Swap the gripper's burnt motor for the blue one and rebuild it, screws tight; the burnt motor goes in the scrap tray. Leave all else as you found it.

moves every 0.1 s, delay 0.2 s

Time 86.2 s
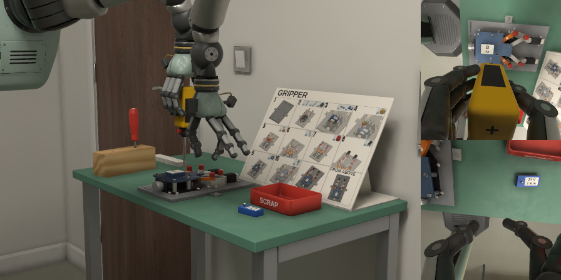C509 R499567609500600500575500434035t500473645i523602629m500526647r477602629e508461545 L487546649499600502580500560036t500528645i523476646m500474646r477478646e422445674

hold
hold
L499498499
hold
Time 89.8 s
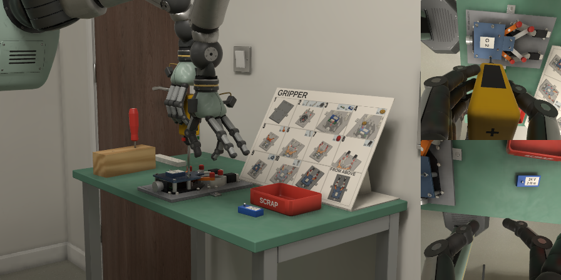C509 R499567609500600500575500434035t500473645i523602629m500526647r477602629e508461545 L488551647500600500580500561036t500528645i523476646m500474646r477478646e424449674

L497505500
hold
hold
hold
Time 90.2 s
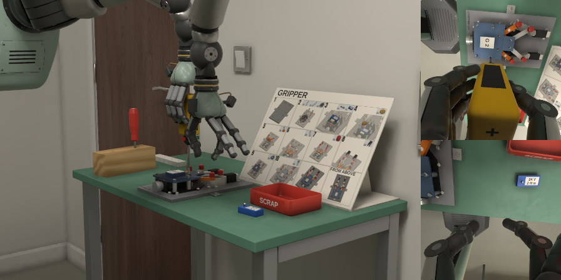C509 R499567609500600500575500434035t500473645i523602629m500526647r477602629e508461545 L488551647500600500580500561036t500528645i523476646m500474646r477478646e423448674

hold
hold
hold
hold
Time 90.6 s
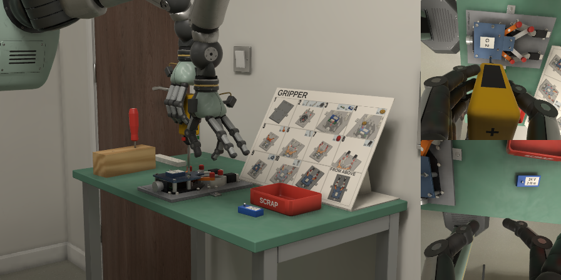C509 R499567609500600500575500434035t500473645i523602629m500526647r477602629e508461545 L488551647500600500580500561036t500528645i523476646m500474646r477478646e423448674

hold
L498504500
L498499500
L497493499
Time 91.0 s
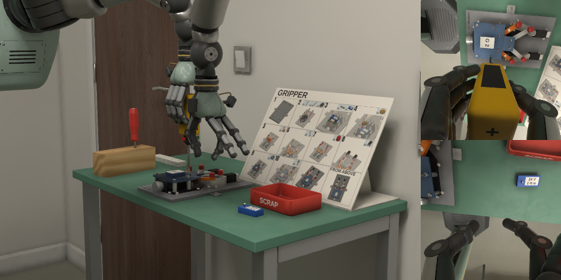C509 R499567609500600500575500434035t500473645i523602629m500526647r477602629e508461545 L488551647500600500580500561036t500528645i523476646m500474646r477478646e423448674

L494485497
L489480494
L480487488
L474498483
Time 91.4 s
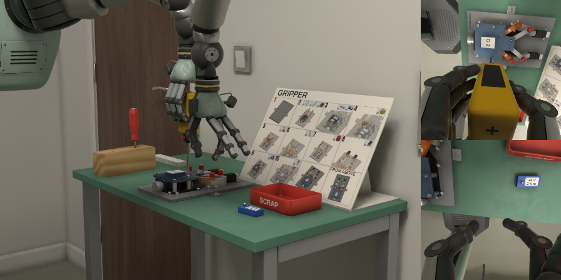C509 R499568609499600500575500434035t500473645i523602629m500526647r477602629e508461545 L488548646500600500580500560036t500528645i523476646m500474646r477478646e422447675

L480506487
L490510494
L497507498
hold
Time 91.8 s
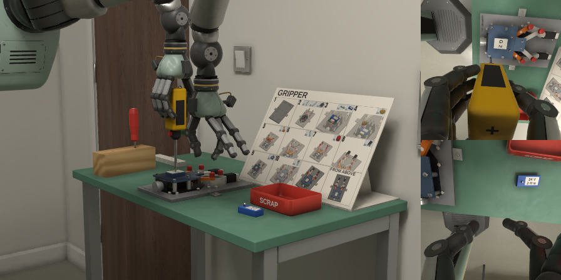C509 R499567609500600500575500434035t500473645i523602629m500526647r477602629e508461545 L479547640500600500580500560036t500528645i523476646m500474646r477478646e420444677

hold
hold
hold
L498499500
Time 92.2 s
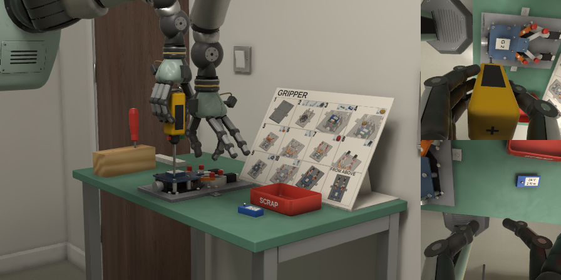C509 R499567609499600500575500434035t500473645i523602629m500526647r477602629e508461545 L479549640500600500580500560036t500528645i523476646m500474646r477478646e421446677

L499503500501499500500
L498507500501499501500
L498507499
L498505500
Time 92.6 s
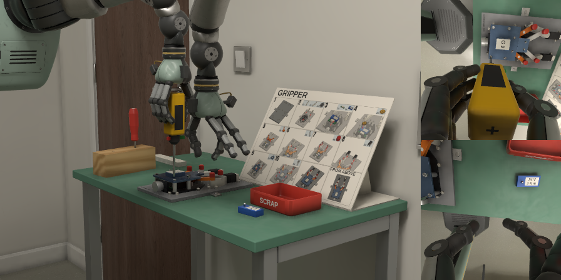C509 R499567609500600500575500434035t500473645i523602629m500526647r477602629e508461545 L479550640500600500579500561036t500528645i523476646m500474646r477478646e421446677

L498506500
hold
hold
hold
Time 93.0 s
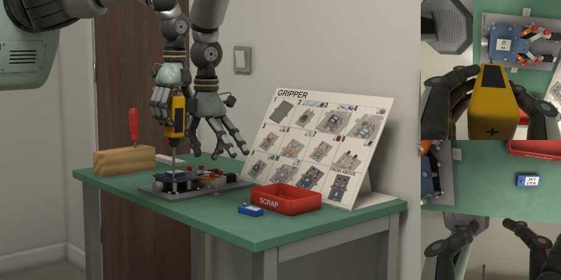C509 R499567609500600500575500434035t500473645i523602629m500526647r477602629e508461545 L479551640499600501579500561036t500528645i523476646m500474646r477478646e422447677

L497506501
hold
hold
L497506500
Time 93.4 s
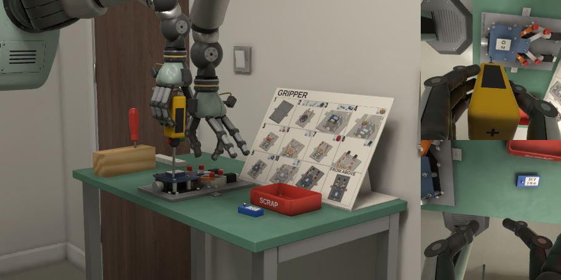C509 R499567609500600500575500434035t500473645i523602629m500526647r477602629e508461545 L479551640499600501579500561036t500528645i523476646m500474646r477478646e422447676

hold
hold
hold
hold
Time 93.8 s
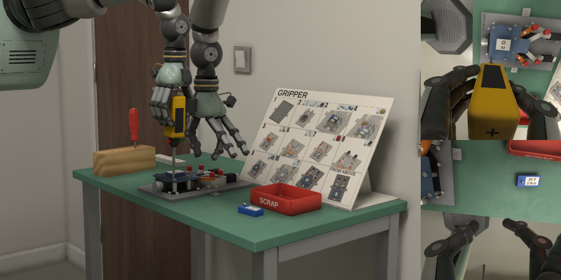C509 R499567609500600500575500434035t500473645i523602629m500526647r477602629e508461545 L479551640499600501579500561036t500528645i523476646m500474646r477478646e422447676

hold
L497505501
hold
L497506500
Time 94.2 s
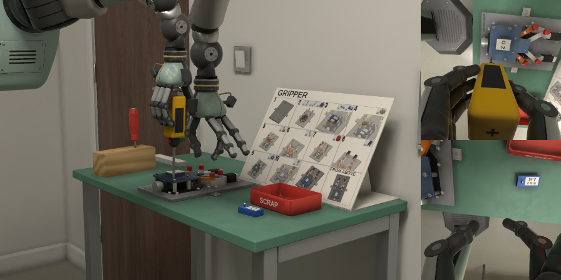C509 R499567609500600500575500434035t500473645i523602629m500526647r477602629e508461545 L479551640499600501579500561036t500528645i523476646m500474646r477478646e422447676

hold
hold
hold
hold
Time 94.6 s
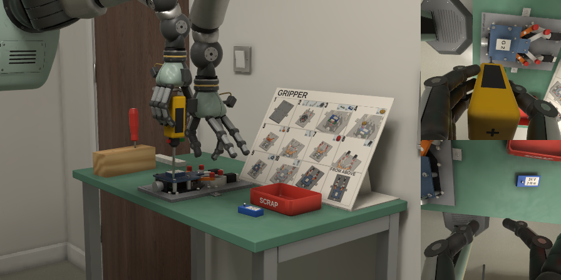C509 R499567609500600500575500434035t500473645i523602629m500526647r477602629e508461545 L479551640499600501579500561036t500528645i523476646m500474646r477478646e422447676

hold
hold
hold
hold
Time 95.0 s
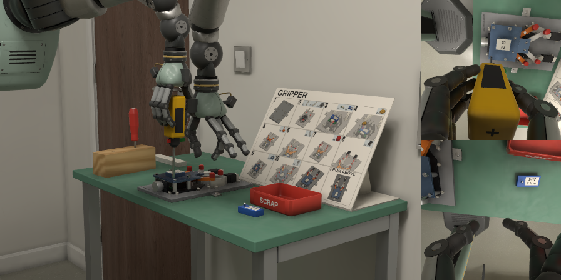C509 R499567609500600500575500434035t500473645i523602629m500526647r477602629e508461545 L479551640499600501579500561036t500528645i523476646m500474646r477478646e422447676

hold
hold
hold
hold
